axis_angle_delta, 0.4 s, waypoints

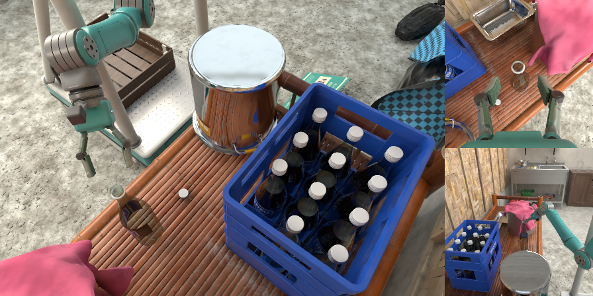R 714 -496 330, 57 -41 -71, -58 -81 0, 67. Camera 1089 -578 867, -34 41 -85, 79 62 -2

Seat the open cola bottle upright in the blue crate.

position: 2.6 -1.6 -3.5; gripper: 4.6
